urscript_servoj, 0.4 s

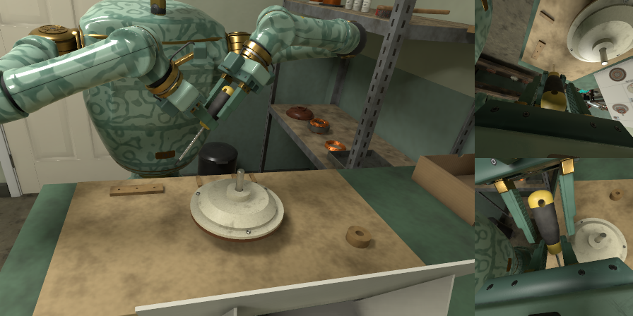R joints 94 31 -67 118 -100 79 -34, 405 35 205, -11 69 -71, 99 15 -1, 26. L joints 123 50 -89 130 129 -64 16, 403 54 230, 9 -62 -78, 99 14 -1, 52. Torso joints 227. Base. Camera 997 -196 471, -77 41 -48, 42 90 9
servoj([1.6483, 0.5338, -1.1652, 2.0612, -1.7508, 1.3712, -0.6017]) # right
rq_move(194) # right
servoj([2.1457, 0.8713, -1.5552, 2.2631, 2.2481, -1.1256, 0.2823]) # left
rq_move(135) # left
set_torso([0.227])
set_base([0.000, 0.000, 0.0000])

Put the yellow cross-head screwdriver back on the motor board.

servoj([1.6444, 0.5379, -1.1660, 2.0625, -1.7509, 1.3692, -0.6056]) # right
rq_move(217) # right
servoj([2.1837, 0.9247, -1.5222, 2.2560, 2.3561, -1.1905, 0.2538]) # left
set_base([0.000, 0.000, -0.0001])
